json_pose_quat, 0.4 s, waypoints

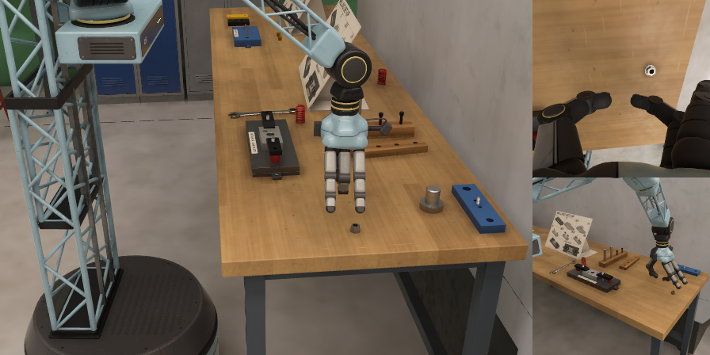R 652 -381 74, 0 -5 -100, -1 -100 5, 29, tips 0 -27 158, 30 122 159, 0 25 160, -30 122 159. Base. Camera 517 -1674 775, -2 88 -47, 100 2 -1
{"arm": {"position": [0.652, -0.381, 0.074], "rotation": [0.026, 1.000, -0.007, -0.001], "gripper": 0.029, "thumb": [0.000, -0.027, 0.158], "index": [0.030, 0.122, 0.159], "middle": [0.000, 0.025, 0.160], "ring": [-0.030, 0.122, 0.159]}, "base": [0.000, 0.000, 0.000]}

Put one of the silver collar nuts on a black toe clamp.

{"arm": {"position": [0.678, -0.446, 0.039], "rotation": [0.033, 0.995, 0.097, 0.005], "index": [0.030, 0.126, 0.157], "middle": [0.000, 0.024, 0.160], "ring": [-0.030, 0.126, 0.156]}}
